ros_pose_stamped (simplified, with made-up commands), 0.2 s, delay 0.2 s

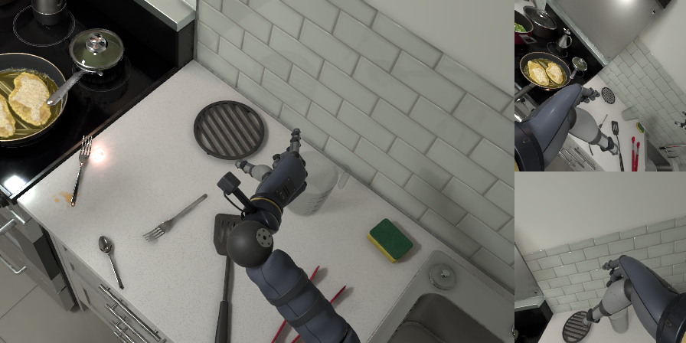R 516 -421 1387, 85 15 -51, 36 -87 35, 72, tips 15 -12 123, 16 105 124, 6 44 74, -10 40 66, -21 39 60. L 539 112 1337, -11 -95 -29, -97 4 25, 96, tips 15 12 123, 21 -106 124, 4 -106 125, -13 -107 122, -28 -104 102. Camera -71 -250 2300, 50 -14 -85, -7 -99 12
right_pose: {position: {x: 0.5160, y: -0.4210, z: 1.3866}, orientation: {x: 0.832, y: 0.251, z: 0.491, w: 0.059}}
right_gripper: {position: 0.0719}
right_thumb: {thumb_x: 0.0151, thumb_y: -0.0123, thumb_z: 0.1230}
right_index: {index_x: 0.0155, index_y: 0.1055, index_z: 0.1238}
right_middle: {middle_x: 0.0059, middle_y: 0.0437, middle_z: 0.0744}
right_ring: {ring_x: -0.0099, ring_y: 0.0400, ring_z: 0.0663}
right_little: {little_x: -0.0211, little_y: 0.0390, little_z: 0.0600}
left_pose: {position: {x: 0.5395, y: 0.1123, z: 1.3373}, orientation: {x: 0.607, y: -0.526, z: 0.334, w: 0.493}}
left_gripper: {position: 0.0960}
left_thumb: {thumb_x: 0.0150, thumb_y: 0.0120, thumb_z: 0.1231}
left_index: {index_x: 0.0211, index_y: -0.1056, index_z: 0.1242}
left_middle: {middle_x: 0.0040, middle_y: -0.1062, middle_z: 0.1253}
left_ring: {ring_x: -0.0126, ring_y: -0.1069, ring_z: 0.1215}
left_little: {little_x: -0.0282, little_y: -0.1044, little_z: 0.1022}

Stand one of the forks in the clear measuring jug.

right_pose: {position: {x: 0.5446, y: -0.3752, z: 1.3678}, orientation: {x: 0.789, y: 0.413, z: 0.424, w: 0.166}}
right_gripper: {position: 0.0718}
right_thumb: {thumb_x: 0.0149, thumb_y: -0.0120, thumb_z: 0.1231}
right_index: {index_x: 0.0157, index_y: 0.1056, index_z: 0.1242}
right_middle: {middle_x: 0.0059, middle_y: 0.0437, middle_z: 0.0742}
right_ring: {ring_x: -0.0100, ring_y: 0.0403, ring_z: 0.0663}
right_little: {little_x: -0.0214, little_y: 0.0392, little_z: 0.0602}
left_pose: {position: {x: 0.5398, y: 0.1124, z: 1.3373}, orientation: {x: 0.607, y: -0.526, z: 0.334, w: 0.493}}
